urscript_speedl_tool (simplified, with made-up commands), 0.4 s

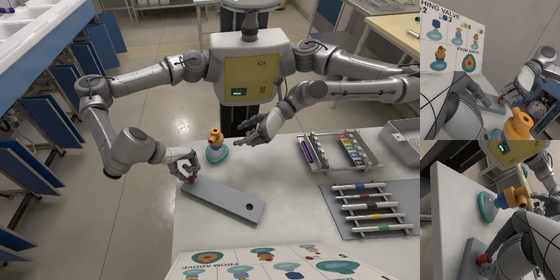R -97 596 387, 29 90 -32, 73 0 68, 4, tips 16 36 134, 17 65 135, 7 47 76, -11 43 67. L 67 514 496, -82 54 19, 22 0 97, 40, tips 12 -12 134, 16 -89 135, 7 -47 80, -11 -43 71. Camera 1490, -4 73 68, 100 6 0

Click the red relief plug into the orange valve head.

right: speedl(in_tool([-0.037, 0.064, -0.110, 0.00, 0.00, 0.00]), a=5)
right: rq_move(255)
right: set_thumb([-0.002, -0.002, -0.001])
right: set_index([0.000, -0.001, -0.002])
right: set_middle([0.000, 0.001, -0.011])
right: set_ring([0.000, 0.003, -0.009])
left: speedl(in_tool([0.000, 0.000, 0.000, 0.00, 0.00, 0.00]), a=5)
left: rq_move(155)
left: set_thumb([0.000, 0.000, 0.000])
left: set_index([0.000, 0.000, 0.000])
left: set_middle([0.000, 0.000, 0.000])
left: set_ring([0.000, 0.000, 0.000])
